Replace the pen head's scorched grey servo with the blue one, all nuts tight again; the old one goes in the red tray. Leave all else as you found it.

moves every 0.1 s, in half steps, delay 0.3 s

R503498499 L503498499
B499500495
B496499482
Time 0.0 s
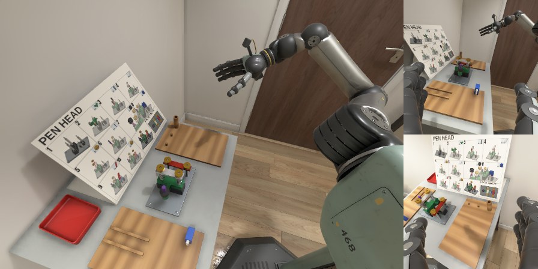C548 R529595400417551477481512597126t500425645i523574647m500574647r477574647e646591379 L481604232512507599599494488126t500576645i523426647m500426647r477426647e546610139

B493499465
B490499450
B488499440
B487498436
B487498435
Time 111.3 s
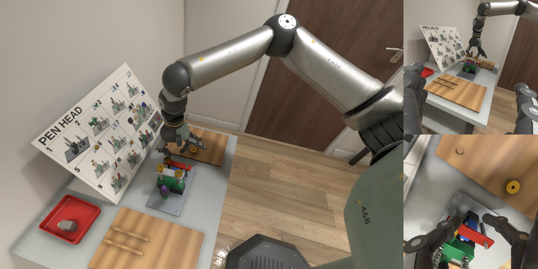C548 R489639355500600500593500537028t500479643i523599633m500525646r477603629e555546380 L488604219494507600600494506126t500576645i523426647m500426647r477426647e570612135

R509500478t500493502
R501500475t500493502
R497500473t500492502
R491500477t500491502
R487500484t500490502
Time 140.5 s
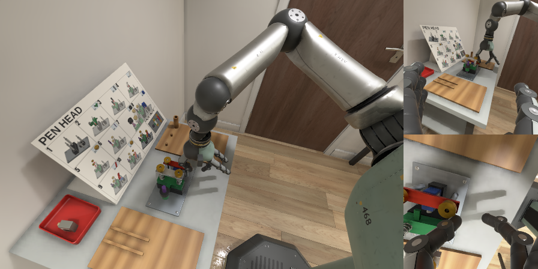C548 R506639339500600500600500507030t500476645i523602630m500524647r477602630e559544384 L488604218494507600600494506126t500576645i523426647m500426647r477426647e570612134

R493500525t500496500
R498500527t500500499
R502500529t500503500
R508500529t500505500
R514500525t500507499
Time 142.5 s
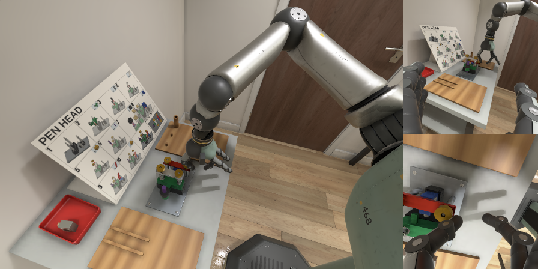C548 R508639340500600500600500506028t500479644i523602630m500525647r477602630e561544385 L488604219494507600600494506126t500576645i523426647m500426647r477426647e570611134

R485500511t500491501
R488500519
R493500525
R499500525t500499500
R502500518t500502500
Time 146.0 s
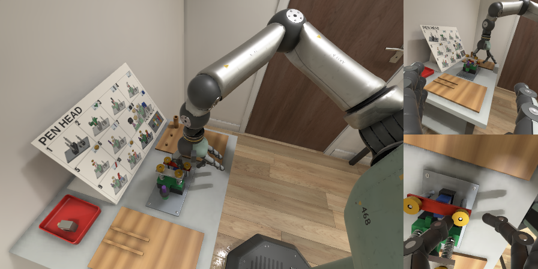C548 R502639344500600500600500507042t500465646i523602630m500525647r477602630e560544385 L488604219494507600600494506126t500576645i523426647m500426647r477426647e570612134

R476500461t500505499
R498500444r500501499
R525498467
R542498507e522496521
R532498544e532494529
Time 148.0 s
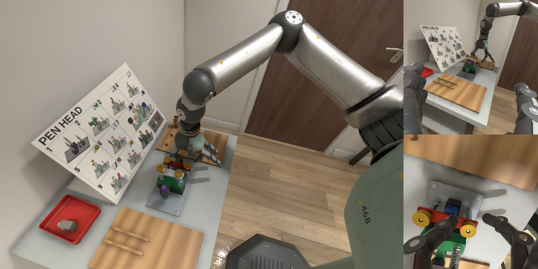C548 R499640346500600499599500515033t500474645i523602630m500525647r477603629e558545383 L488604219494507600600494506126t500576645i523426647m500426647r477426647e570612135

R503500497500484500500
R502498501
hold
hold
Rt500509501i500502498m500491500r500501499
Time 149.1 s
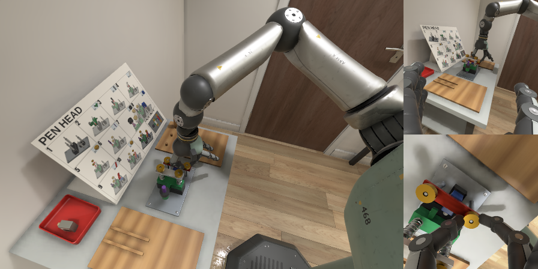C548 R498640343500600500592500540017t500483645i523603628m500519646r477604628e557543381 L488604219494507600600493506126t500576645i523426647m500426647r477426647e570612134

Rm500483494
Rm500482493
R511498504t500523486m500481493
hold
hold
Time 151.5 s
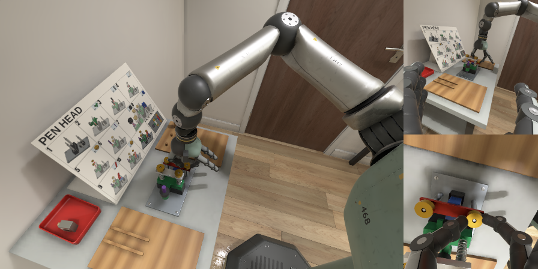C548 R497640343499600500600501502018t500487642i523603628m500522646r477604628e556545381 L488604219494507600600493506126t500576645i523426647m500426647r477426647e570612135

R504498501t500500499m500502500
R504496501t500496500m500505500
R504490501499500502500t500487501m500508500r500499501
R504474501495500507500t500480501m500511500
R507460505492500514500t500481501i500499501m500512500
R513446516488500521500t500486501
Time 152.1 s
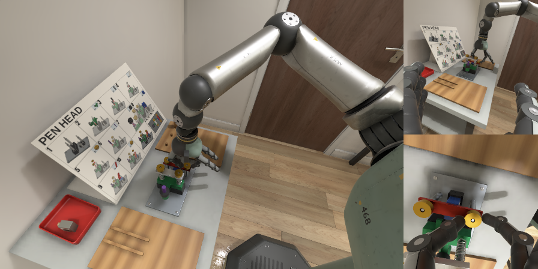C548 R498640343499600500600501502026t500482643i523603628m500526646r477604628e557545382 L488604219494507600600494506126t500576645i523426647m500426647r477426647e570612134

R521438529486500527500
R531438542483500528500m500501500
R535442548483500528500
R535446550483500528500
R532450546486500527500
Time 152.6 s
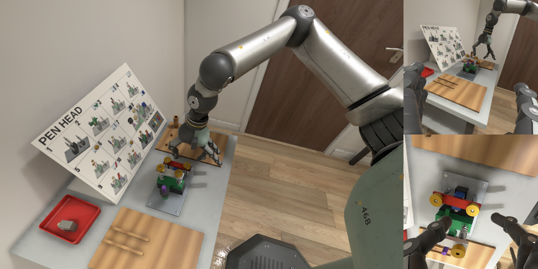C548 R501627347481598491598519501059t500462644i523603629m500538646r477603629e577544397 L488604219494507600600494506126t500576645i523426647m500426647r477426647e570612135

R527462536488500519500
R519474524491500512500
R508486512495500507500
hold
hold
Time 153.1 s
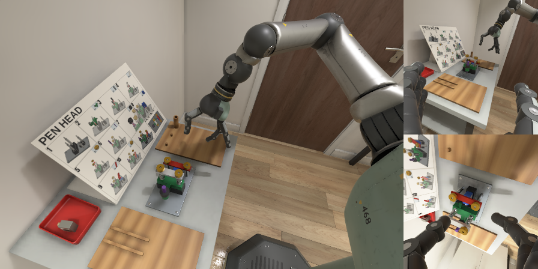C548 R508614357460589478592540497059t500461645i523602629m500538646r477603629e603552408 L488603219494507600600494506126t500576645i523426647m500426647r477426647e570611134

hold
hold
hold
hold
hold
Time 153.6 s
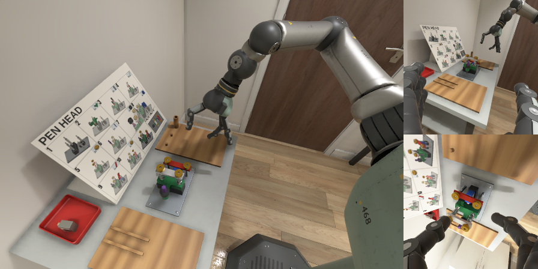C548 R509613358458588477591542497059t500461645i523602629m500538646r477603629e604552408 L488604219494507600600494506126t500576645i523426647m500426647r477426647e569611134

hold
hold
hold
hold
hold
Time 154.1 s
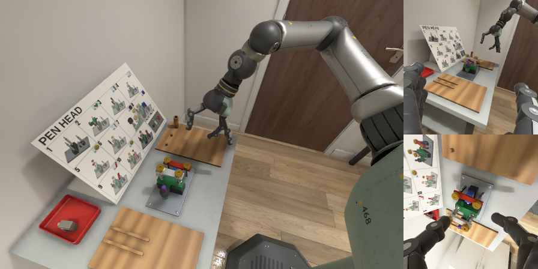C548 R509613358459588477591542497059t500461645i523602629m500538646r477603629e604552408 L488604219494507600600494506126t500576645i523426647m500426647r477426647e570611134

done
